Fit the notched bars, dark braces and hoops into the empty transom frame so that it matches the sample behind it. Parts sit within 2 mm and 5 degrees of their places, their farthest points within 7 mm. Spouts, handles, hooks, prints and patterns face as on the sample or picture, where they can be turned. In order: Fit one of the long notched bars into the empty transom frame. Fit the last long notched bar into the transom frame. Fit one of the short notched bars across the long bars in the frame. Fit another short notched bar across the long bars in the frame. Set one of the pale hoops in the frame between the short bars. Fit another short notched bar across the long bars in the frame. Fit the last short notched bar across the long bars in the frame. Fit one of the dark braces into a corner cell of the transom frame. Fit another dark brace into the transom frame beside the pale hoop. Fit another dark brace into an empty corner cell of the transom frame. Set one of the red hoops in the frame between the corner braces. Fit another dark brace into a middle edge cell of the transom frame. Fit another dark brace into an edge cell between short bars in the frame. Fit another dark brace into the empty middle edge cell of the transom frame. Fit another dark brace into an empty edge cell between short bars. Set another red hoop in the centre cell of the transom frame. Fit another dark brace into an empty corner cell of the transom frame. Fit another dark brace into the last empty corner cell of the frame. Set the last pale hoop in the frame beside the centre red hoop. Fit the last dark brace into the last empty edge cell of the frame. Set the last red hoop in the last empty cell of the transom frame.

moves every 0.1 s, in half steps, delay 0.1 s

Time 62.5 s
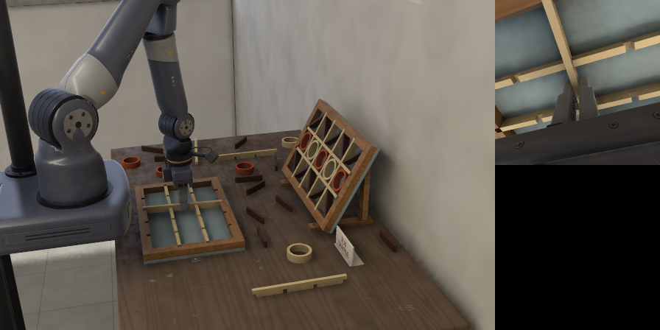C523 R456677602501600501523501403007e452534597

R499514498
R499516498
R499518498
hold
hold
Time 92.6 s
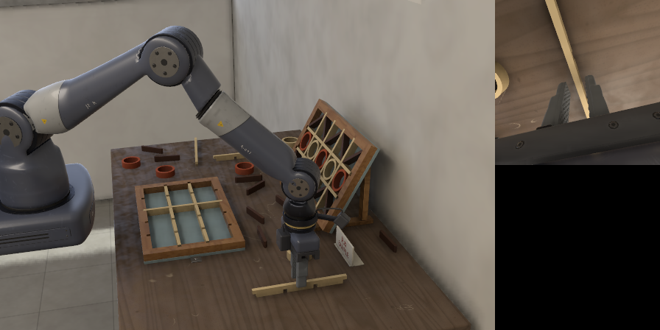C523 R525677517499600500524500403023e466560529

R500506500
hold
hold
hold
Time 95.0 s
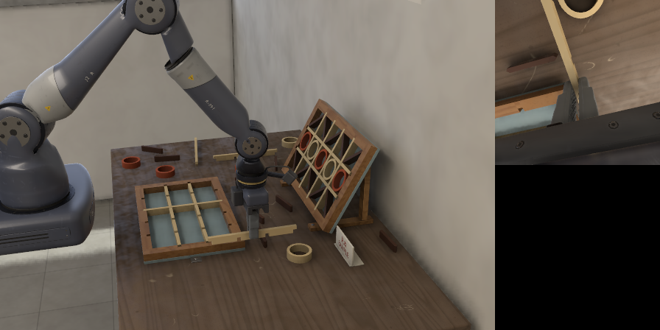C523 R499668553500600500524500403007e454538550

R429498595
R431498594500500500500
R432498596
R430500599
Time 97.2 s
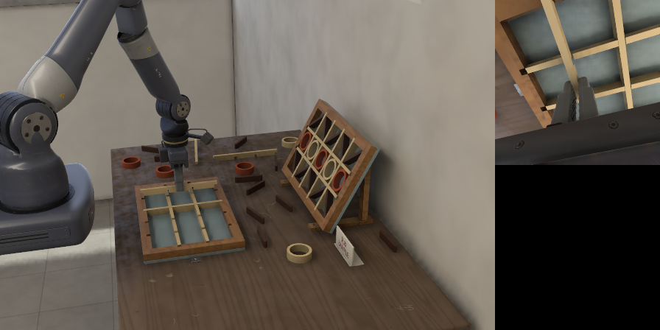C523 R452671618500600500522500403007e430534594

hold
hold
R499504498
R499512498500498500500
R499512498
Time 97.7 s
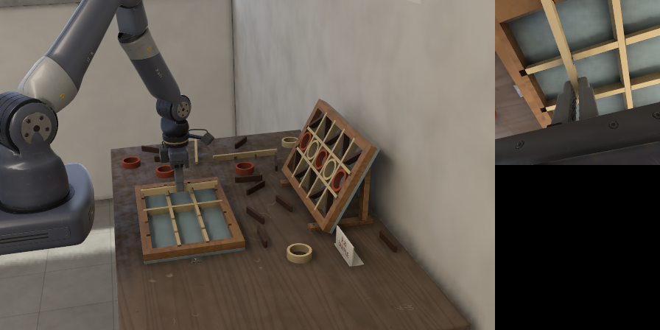C523 R452671618500600500522500403007e431535595

R499510498
hold
hold
hold
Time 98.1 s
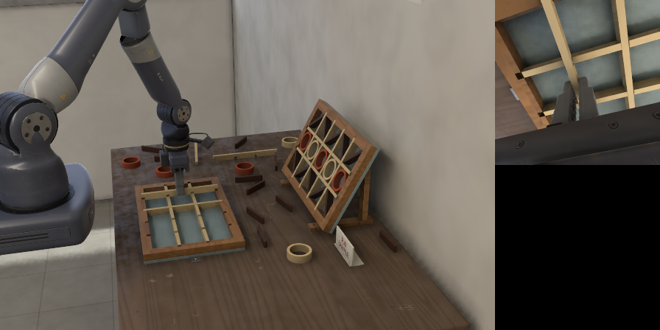C523 R452674618500600500523500403007e432537596

R498502499
R498504499
hold
hold
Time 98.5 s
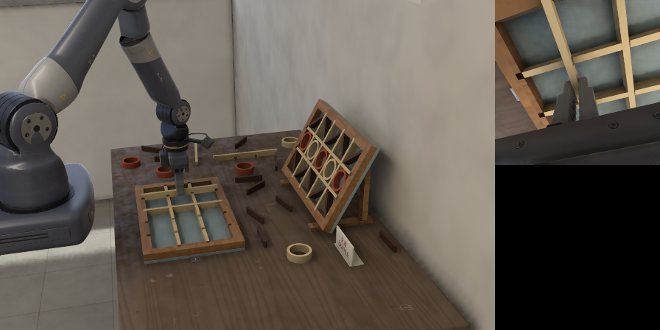C523 R452674618501600500523500403007e432537596

R498506499501500502500
R498510499
R499514498
R499518496
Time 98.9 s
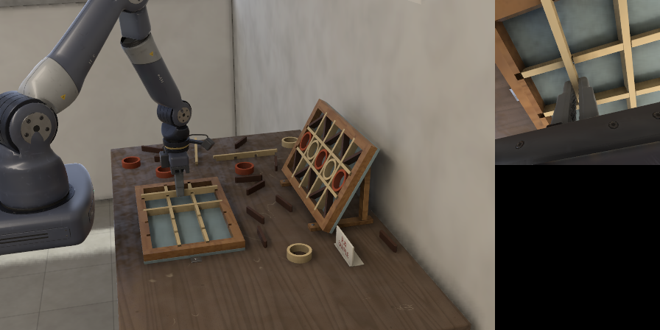C523 R452675618499600500523501403007e432537596

R499514496
hold
hold
R499510498
R499516498
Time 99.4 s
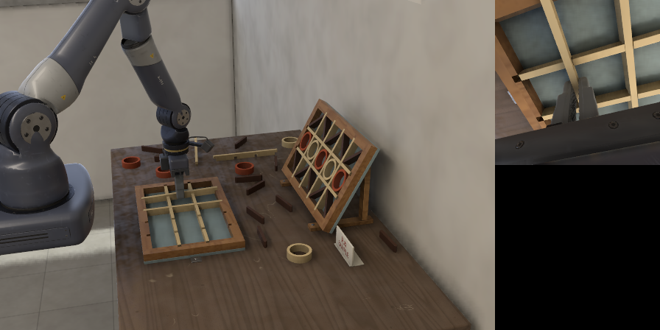C523 R452676618500600501523501403007e433538597

R499518498
R499520498
hold
hold
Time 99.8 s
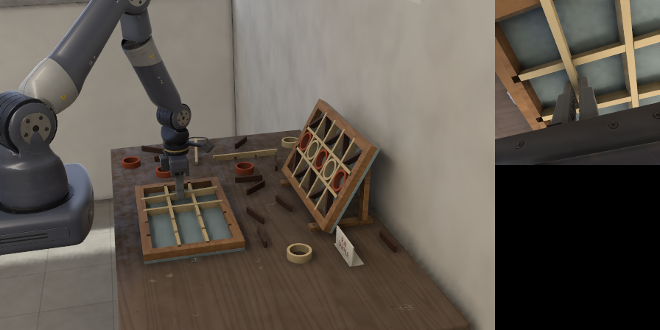C523 R452676618500600501523501403007e433539597

R499510496
R499500496
R498498494
hold
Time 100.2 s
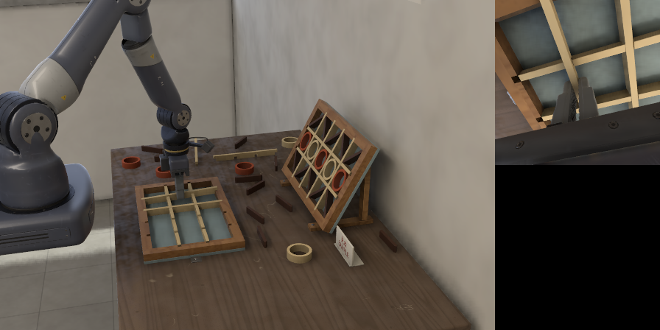C523 R452676618500600501523501403007e433539597

R500498494
hold
hold
R498504494
R498508494
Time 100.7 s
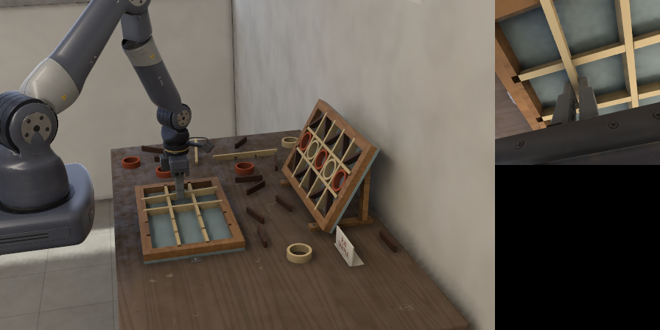C523 R452676618500600501523501403007e433539597

R500510494498502501500
hold
R500508494499504498500
hold
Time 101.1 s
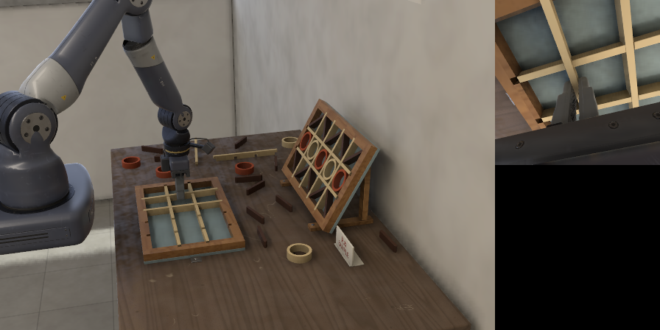C523 R452677618499600501523501403007e434539597

R500506492499504498500
hold
R500508492
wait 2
R500510494
R499512496498498501500
R499514496
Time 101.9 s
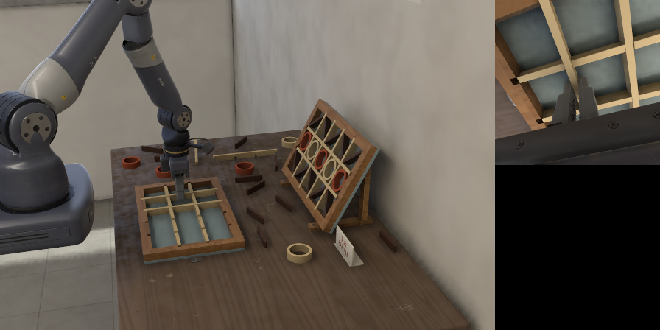C523 R452677618499600501522501402007e434539597

R499514496499498498500
hold
hold
R499506496500500500513
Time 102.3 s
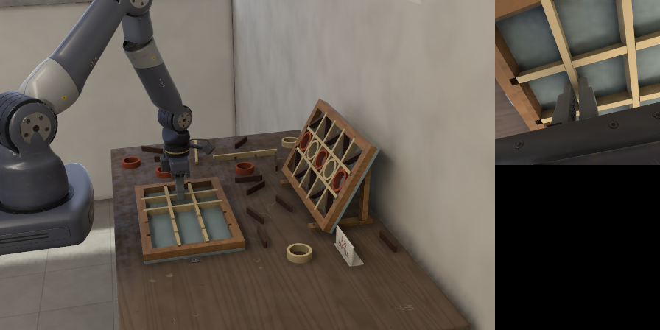C523 R452678618499600501523501403007e434540597

R499500496
hold
hold
R499496498
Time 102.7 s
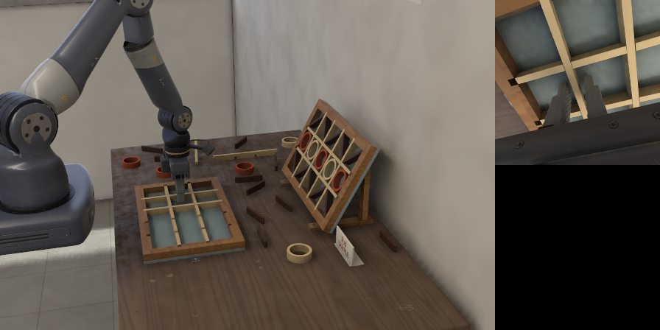C523 R452678618499600501523501403020e434540597

hold
hold
hold
R499482498500500500494
R502464493
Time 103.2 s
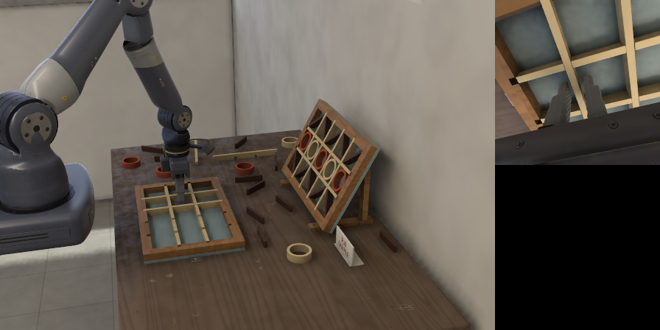C523 R452677618499600501523501403020e434539597

R522456475
R545460454
R567470435
R583482420
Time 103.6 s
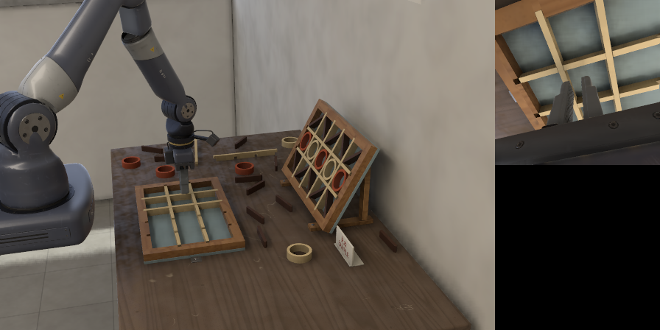C523 R457669613499600501523501403014e433533590

R590492414
R588494413499500498500
R588496413
R589498412
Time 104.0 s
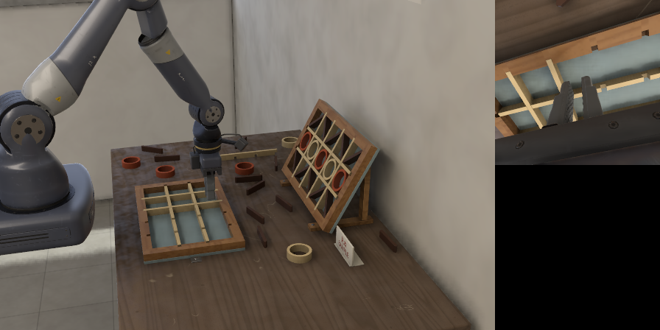C523 R476666595499600501523501403014e443533576

R590498414
R586500415
R586500415
R586502415
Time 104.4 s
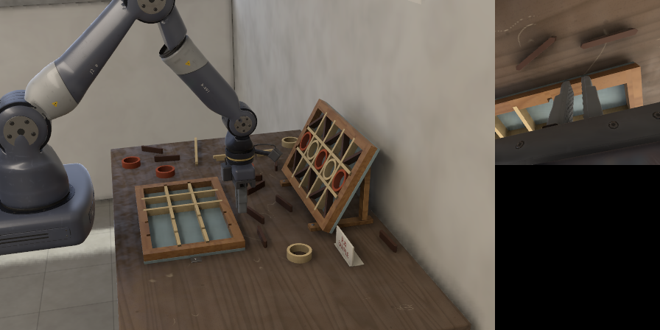C523 R496666577500600501523501403014e452538564

R588502415
R586504415
R573506427
R564506438
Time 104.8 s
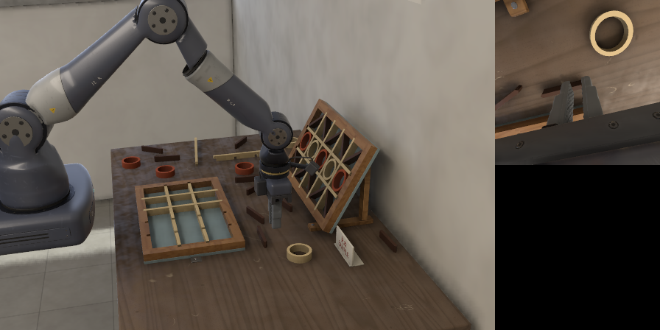C523 R516667559500600501523501403014e460546552

R544508456
R526510474
R511506487
hold
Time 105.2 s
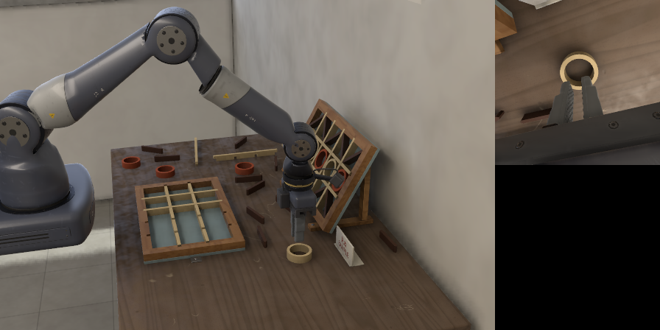C523 R527669549500600501523501403014e465554547

hold
hold
hold
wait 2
R499498502
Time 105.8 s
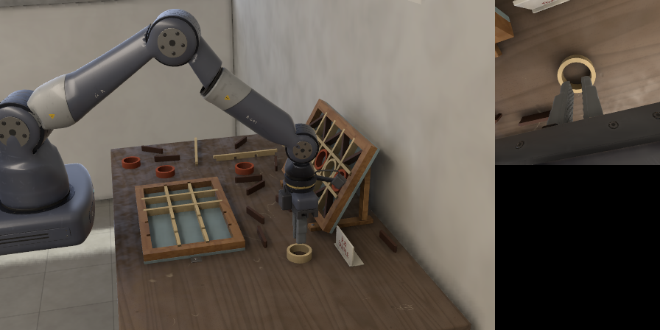C523 R527669548500600501523501403014e465554546

hold
hold
R498500499
hold
R498508499
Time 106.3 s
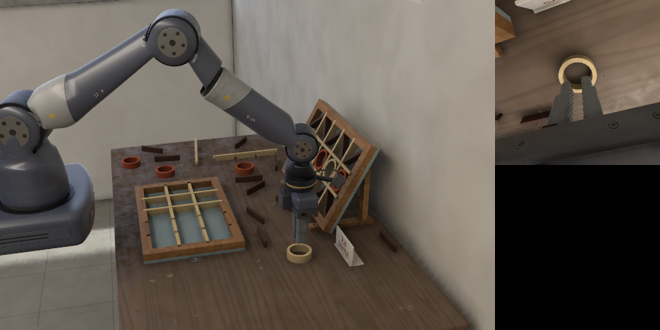C523 R527669548500600501523501403014e465554547

R498524501
R500534500
R500534500
R498528499
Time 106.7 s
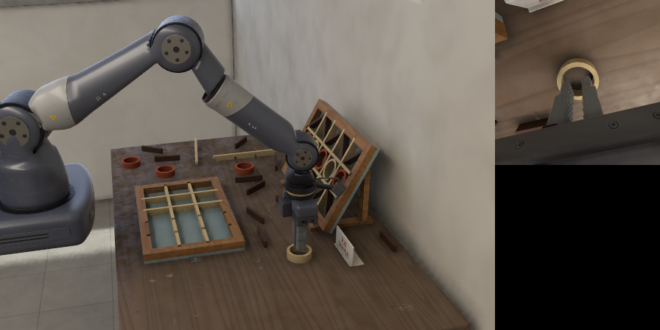C523 R527675549500600501523501403014e466557547

R498518501
R498510501
R500502500
hold
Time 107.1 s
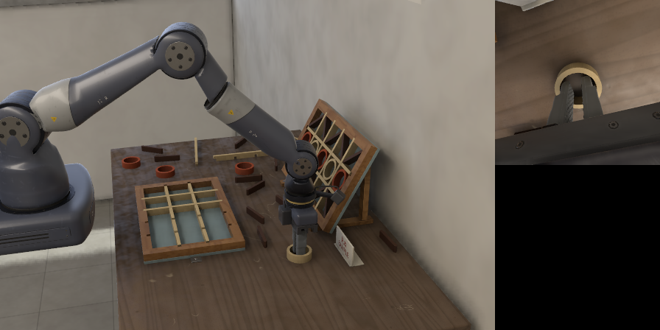C523 R527679549500600501523501403014e468561547

hold
R498498499500500500512
hold
hold
hold
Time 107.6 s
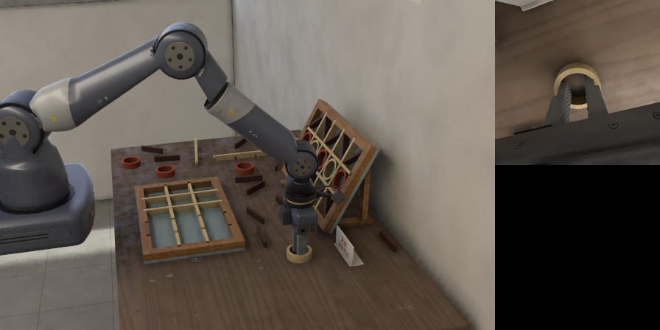C523 R527679548500600501523501403022e468561547

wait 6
R500482500
R495466504
R474458520
R453462538
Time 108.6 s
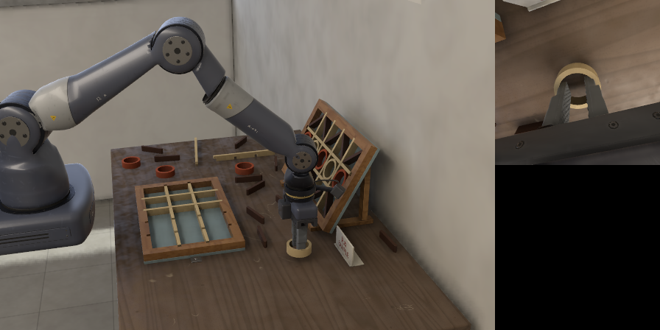C523 R526674549500600501523501403022e467558547

R433472556
R418482569
R409490576
R409492576
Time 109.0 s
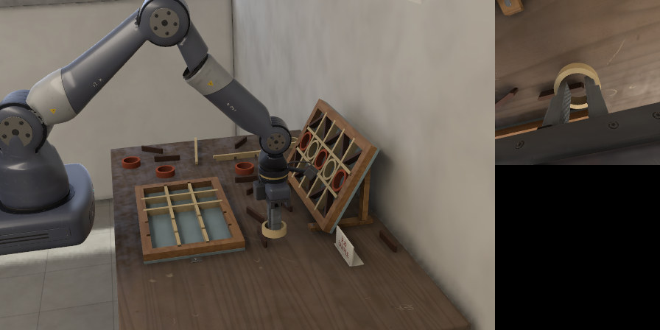C523 R511669562500600500523500403022e460546554

R411494575
R411494575
R414496572
R411498575
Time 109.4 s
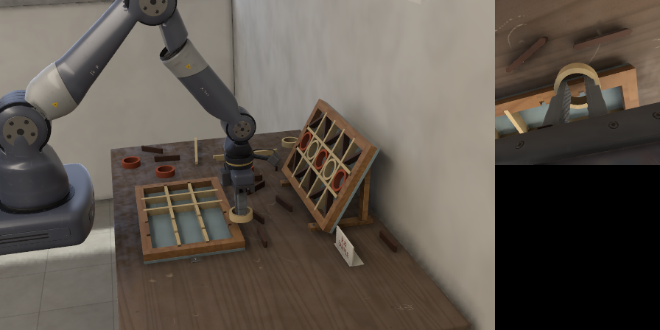C523 R491668579500600500523500403022e452538564

R411498573
R412498573
R411500575
R411502575
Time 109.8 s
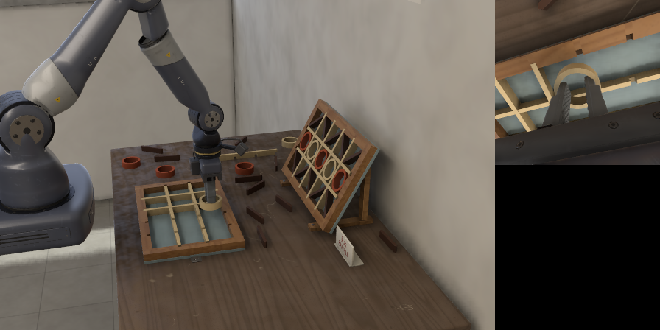C523 R472668595500600500523500403022e443533576

R422504564
R439504550
R454506536
R471508523
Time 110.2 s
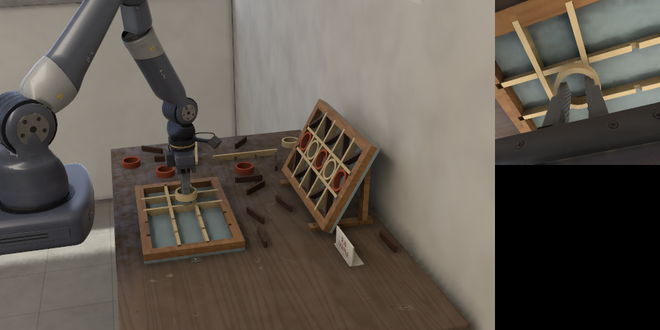C523 R456669608500600500523500403022e434532587

R488504510
hold
hold
hold
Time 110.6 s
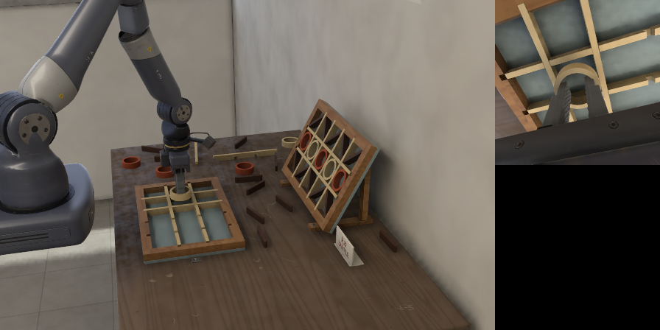C523 R453670610500600500523500403022e432533590

R499500498
R499500496
R501500496
hold
hold
